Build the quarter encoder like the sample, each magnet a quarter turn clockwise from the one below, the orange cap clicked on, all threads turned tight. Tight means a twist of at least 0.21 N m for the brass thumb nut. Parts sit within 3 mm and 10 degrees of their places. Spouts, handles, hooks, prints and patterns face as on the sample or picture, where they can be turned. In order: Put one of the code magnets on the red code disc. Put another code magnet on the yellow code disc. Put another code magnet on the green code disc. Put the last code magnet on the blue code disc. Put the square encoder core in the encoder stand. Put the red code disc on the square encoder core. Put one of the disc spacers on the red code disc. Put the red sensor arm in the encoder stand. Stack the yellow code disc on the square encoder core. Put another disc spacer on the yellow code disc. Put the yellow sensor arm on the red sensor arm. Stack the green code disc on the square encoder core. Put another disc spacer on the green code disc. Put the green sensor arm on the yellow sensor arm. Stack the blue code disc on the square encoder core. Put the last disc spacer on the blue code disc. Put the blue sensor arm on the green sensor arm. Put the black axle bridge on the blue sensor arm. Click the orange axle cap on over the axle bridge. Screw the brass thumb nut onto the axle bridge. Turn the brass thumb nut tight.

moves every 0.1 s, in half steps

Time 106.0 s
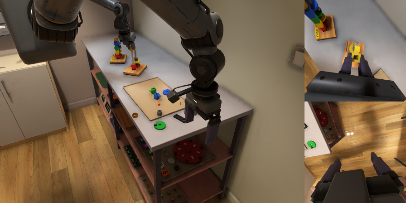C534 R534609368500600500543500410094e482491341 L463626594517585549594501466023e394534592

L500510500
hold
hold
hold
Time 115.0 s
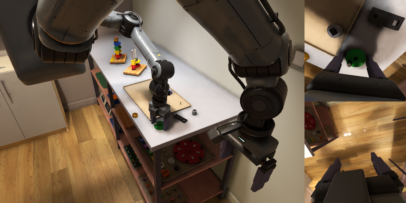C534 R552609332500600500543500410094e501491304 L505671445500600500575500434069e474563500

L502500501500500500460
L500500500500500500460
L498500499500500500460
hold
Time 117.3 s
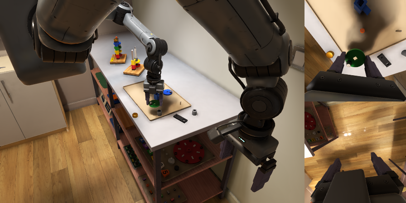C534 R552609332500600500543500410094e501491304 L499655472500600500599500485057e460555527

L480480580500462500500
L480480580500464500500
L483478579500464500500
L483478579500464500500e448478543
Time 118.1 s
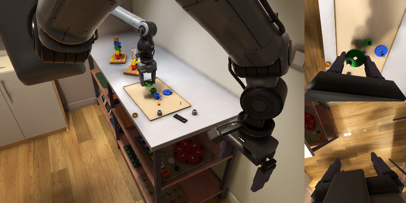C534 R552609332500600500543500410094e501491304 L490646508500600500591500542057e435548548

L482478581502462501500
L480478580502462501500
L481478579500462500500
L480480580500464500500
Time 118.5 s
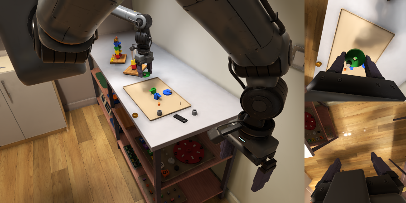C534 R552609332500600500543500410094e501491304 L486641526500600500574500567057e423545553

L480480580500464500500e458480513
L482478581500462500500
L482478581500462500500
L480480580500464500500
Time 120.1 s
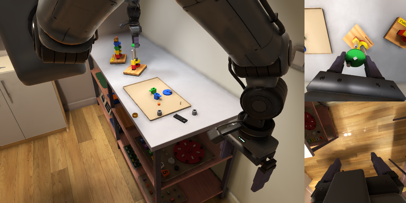C534 R552609332500600500543500410094e500491304 L468622598500600500469500595057e413532556

L489506547500468500500
L496524524500476500500
L497522507502488501500
L499506502
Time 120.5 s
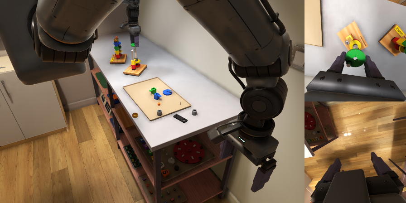C534 R552609331500600500543500410094e501491304 L467625605500600500452500588057e418535555

hold
hold
L498512499503498493500
L498522499506496485500
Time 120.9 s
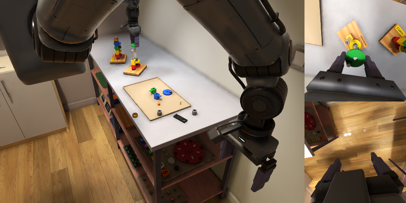C534 R552609332500600500543500410094e501491304 L467626605502600502451499587057e415535555

L497528497507496483500
L499524497507498483500
L499516497507500488500
L498510499505498493500
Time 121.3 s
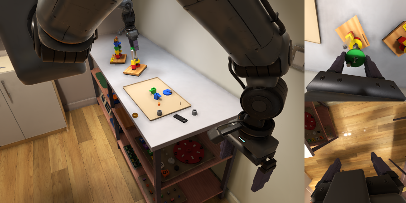C534 R552609332500600500543500410094e501491304 L466631604513599507450500586057e403537557

L504504502502496496500
L506504502500494496500
L506502502500492496500
L504502502502496496500
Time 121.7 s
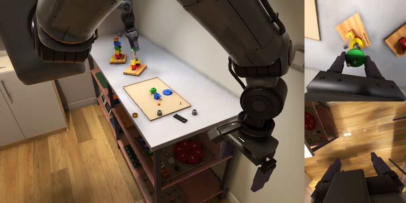C534 R552609332500600500543500410094e501491304 L467632605516598508446501584057e401538557

L506500502500510504500
L504500502497520512500
L503502503490510520500
L501504503486496524500
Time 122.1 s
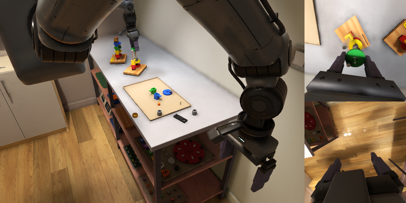C534 R552609332500600500543500410094e501491304 L467632605508600503453501588057e411538556

L502502501493492517500
hold
L502500501500500500500
hold
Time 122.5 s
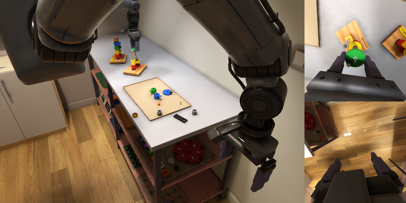C534 R552609332500600500543500410094e501491304 L467633605500600500449500586057e420539554

hold
L502512501500502500500
L500526500500504500500
L500542500501506498500
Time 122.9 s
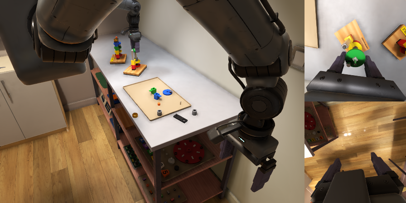C534 R552609332500600500543500410094e501491304 L467636605500600500451500587057e421540554

L500550500501508498500
L498546499500508500500
L498536499500506500500
L500524500
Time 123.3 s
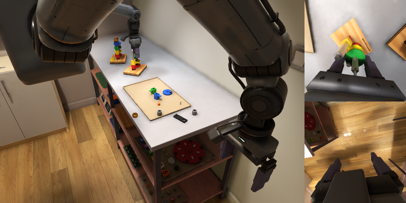C534 R552609332500600500543500410094e501491304 L467645605500600500456500590057e423546552

L500514500500502500510
L500506500
hold
hold
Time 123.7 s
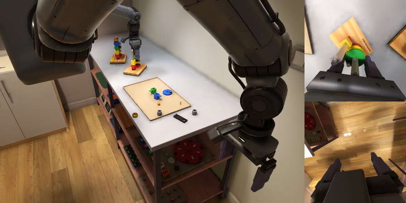C534 R552609332500600500543500410094e501491304 L467647605500600500457500590057e424547552

hold
hold
hold
hold
L500482500
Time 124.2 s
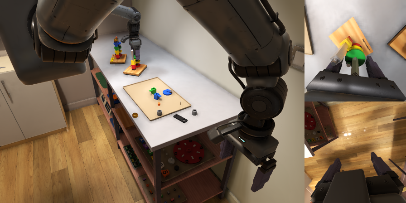C534 R552609332500600500543500410094e501491304 L467647605500600500457500590067e424547552

L501458498
L501430492e468452515
L506412481e461444516
L511410463499504502500e459448511
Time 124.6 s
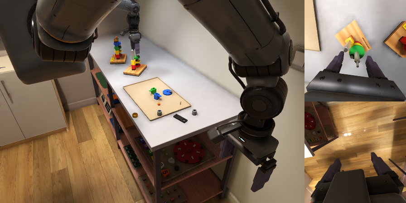C534 R552609332500600500543500410094e501491304 L468633603501600500457500590067e417538555

L515420443499506502469e459456511
L519442426500508500500e461458506
L526466411500510500500e471468503
L526492400497510501500e487488501
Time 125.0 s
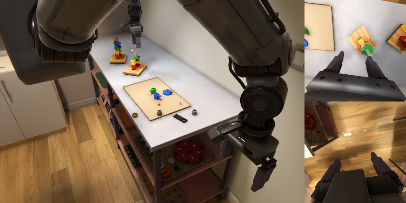C534 R552609332500600500543500410094e501491304 L472620587500600501462499593067e409529556

L527508401497510501500e497500501
L529520402498510499500e504508500
L527528403500510500500e513510499
L526530405500510500500e520508499
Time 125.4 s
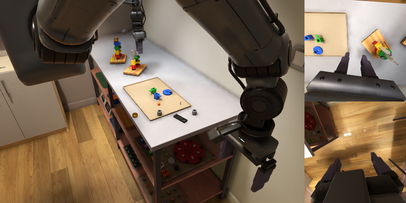C534 R552609332500600500543500410094e501491304 L478624565500600501469499595036e410530556

L530528406498510499500e529506497
L526530405498508499500
L527530403498510499500
L527530403500510500500
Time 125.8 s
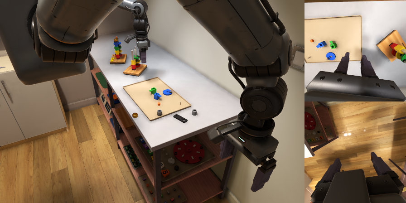C534 R552609332500600500543500410094e501491304 L484630544500600500477500597036e417533555

L528530405500510500500
L528530405498510499500e559512483
L526530405498510499500
L525528407500510500500
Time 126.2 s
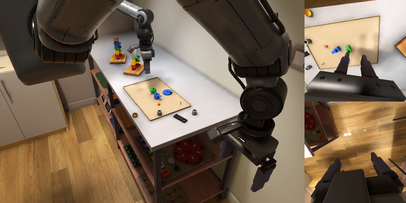C534 R552609332500600500543500410094e501491304 L489636525500600500483500599036e430536551

L526530405500510500500
L528530405500510500500
L528528405500508500500e572520456
L528528405500508500500
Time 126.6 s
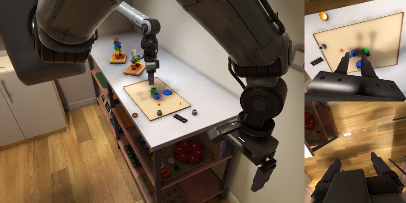C534 R552609332500600500543500410094e501491304 L496644501500600500491500600036e446541543

L526530405500510500500
L524530404498510499500
L528528405498510499500e560526438
L526532409500510500500e558526433
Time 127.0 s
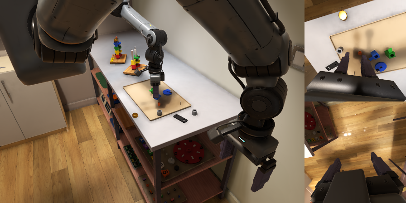C534 R552609332500600500543500410094e501491304 L502650480500600500499500600036e460548530

L524536415500510500500e549530434
L515538443e525538454
L508536475
L502522494
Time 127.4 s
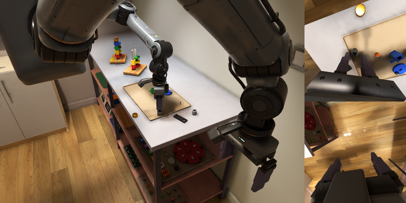C534 R552609332500600500543500410094e501491304 L506658467500600500503500600036e467555519

L501506498
hold
hold
L500516500500502500500
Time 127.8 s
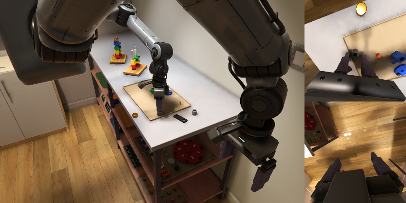C534 R552609332500600500543500410094e501491304 L506659467500600500503500600036e467556519

L498530499500504500500
L498532499502504501500
L500526500
L501514498
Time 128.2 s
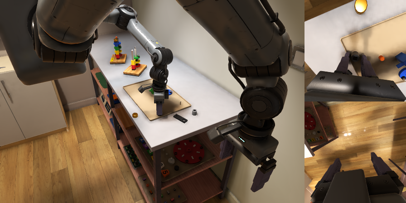C534 R552609332500600500543500410094e501491304 L506666466500600500506500600036e467559517

L500504500
hold
L500500500500500500464
hold
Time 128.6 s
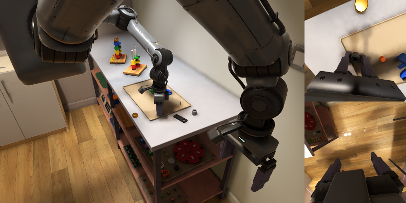C534 R552609332500600500543500410094e501491304 L506666466500600500506500600036e467560516

hold
hold
hold
hold
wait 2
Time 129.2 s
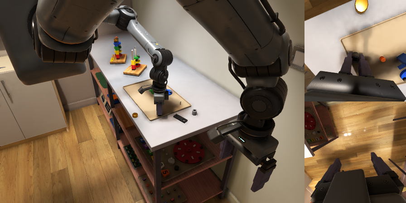C534 R552609332500600500543500410094e501491304 L506666466500600500506500600023e467560516

L499482508
L494464521
L485458552498504499500
L477462582500506500500e459460568
